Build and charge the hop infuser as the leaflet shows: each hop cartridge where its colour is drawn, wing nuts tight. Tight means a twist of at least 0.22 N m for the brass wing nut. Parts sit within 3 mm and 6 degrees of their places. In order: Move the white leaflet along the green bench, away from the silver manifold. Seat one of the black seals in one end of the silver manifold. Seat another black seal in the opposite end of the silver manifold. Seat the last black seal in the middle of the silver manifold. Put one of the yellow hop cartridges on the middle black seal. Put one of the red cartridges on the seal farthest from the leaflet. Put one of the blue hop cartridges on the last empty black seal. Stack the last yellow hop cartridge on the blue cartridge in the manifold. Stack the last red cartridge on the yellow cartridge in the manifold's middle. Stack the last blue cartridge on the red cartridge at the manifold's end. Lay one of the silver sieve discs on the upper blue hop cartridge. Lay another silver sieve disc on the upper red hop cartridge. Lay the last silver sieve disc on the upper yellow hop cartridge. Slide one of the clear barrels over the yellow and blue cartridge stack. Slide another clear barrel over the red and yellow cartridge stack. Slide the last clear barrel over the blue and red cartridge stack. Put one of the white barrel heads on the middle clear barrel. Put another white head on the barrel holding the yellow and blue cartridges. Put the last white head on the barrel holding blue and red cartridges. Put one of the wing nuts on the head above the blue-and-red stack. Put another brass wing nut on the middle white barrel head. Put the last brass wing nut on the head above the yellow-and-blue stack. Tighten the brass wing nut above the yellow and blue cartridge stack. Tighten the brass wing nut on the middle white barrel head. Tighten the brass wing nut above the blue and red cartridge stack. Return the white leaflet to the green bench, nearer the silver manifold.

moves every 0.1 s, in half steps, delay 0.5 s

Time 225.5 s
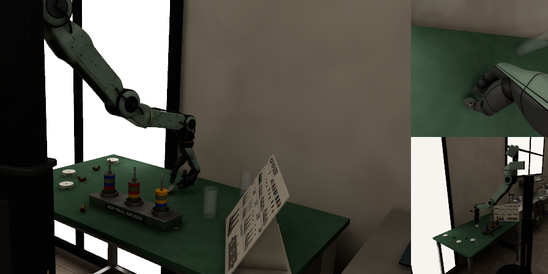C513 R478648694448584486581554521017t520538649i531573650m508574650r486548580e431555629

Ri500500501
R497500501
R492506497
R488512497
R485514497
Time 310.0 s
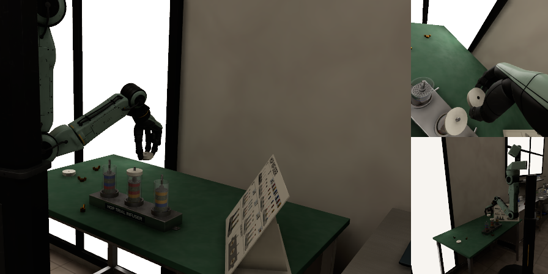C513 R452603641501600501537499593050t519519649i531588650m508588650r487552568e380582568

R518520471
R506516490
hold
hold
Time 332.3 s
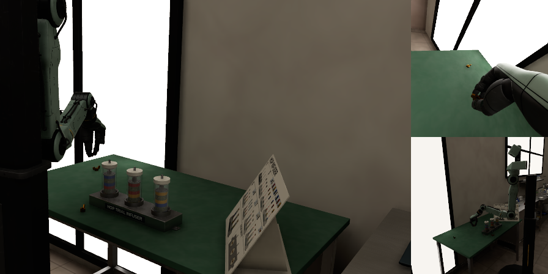C513 R390617687501600501511499599008t520538649i531565650m508566650r487552568e384582575

R554478427498480499500
R549490431498482499500
R542502442497484501500
R529512462497488501500
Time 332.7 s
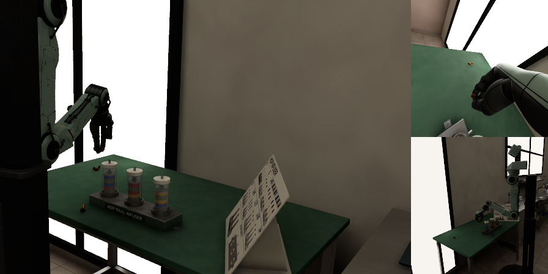C513 R402608670501600502493498600008t520538649i531565650m508566650r487552568e382582564

R515522484
R505518496497498498500t501508498i499497499
Rt501507498m500496498
Rr500499501
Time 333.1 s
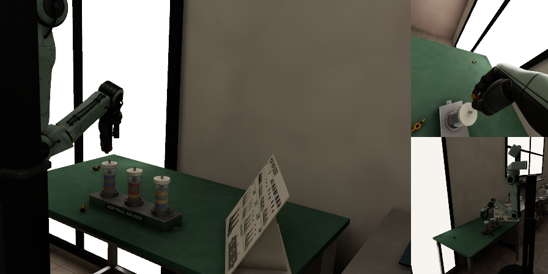C513 R414604653501600503477497597008t520538649i531565650m508566650r487552568e376582561

R500500500
hold
hold
R500504500499498502500
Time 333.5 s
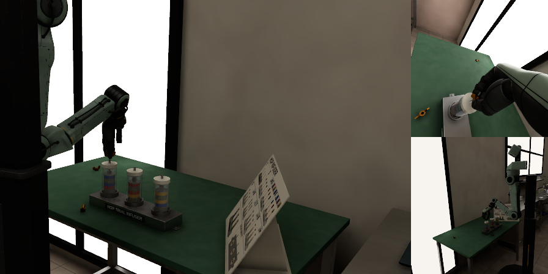C513 R416607651502600502474498596008t520538649i531565650m508566650r487552568e376582561

R500510500496496502500
R500512500
R499514502500498500500
R500514500
R500512500
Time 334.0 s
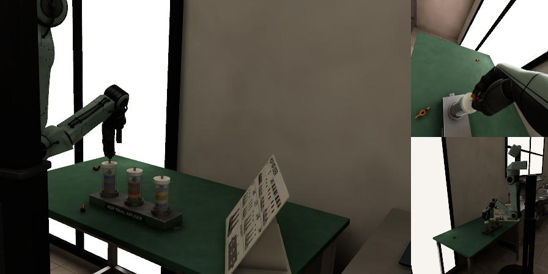C513 R416607651502600502474499596009t520538649i531565650m508566650r487551568e376582561

R500510500
R500508500
R499506502
Rt501509498
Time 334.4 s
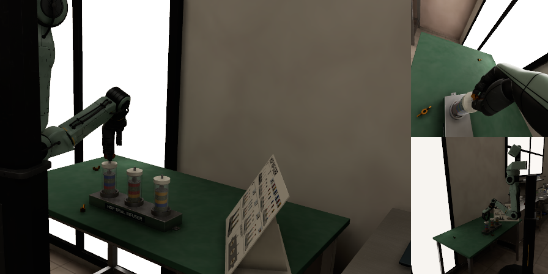C513 R416610651501600500472500596009t520538649i531565650m508566650r487551568e376582562

hold
R500504500t501511497i499497499r500501499
Rt500508498
Rt500502500i500499500m500499500r499500500
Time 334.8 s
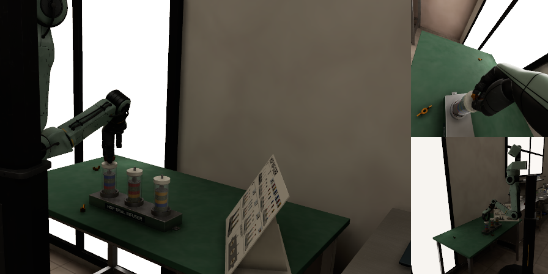C513 R415612651501600501471500596009t520537649i531565650m508565649r487551568e376582561

R500502500t500499500i500501500m500501500r500499501
Rt500499500
R500500500t500499500i500501500m500501500
R500488500t500499500i500501500m500501500
R500472500t500497500i500503500m500503500
R498458503t500494500i500509500m500509500r500499503
R494452510499498502500t500492500i500514500m500513500r500499506
R479462532499492502500t500491500i500515500m500514501r500498508
R462478559500488500500t500492500i500512500m500512501r500499506
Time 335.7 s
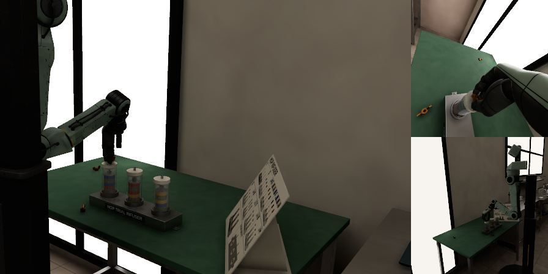C513 R415612651501600500471500596012t520535649i531566650m508567650r487551569e376582561

R452494579500484500500m500507500r500499505
R444506588499482502500t500499500
R442516591501484503500t500501500
R442522591502484501500t500503500m500501500
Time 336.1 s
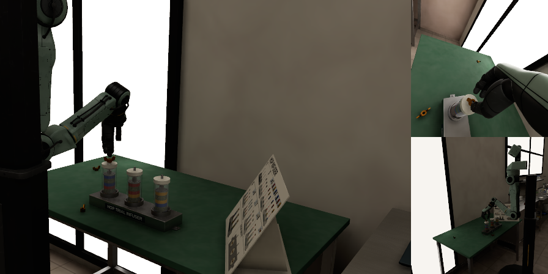C513 R415603652501600501471500596025t520530649i531574650m508575649r487550572e378582564

R443528589502482501500
R444532588503482502500
R445538586503484502500
R447544583502484501500
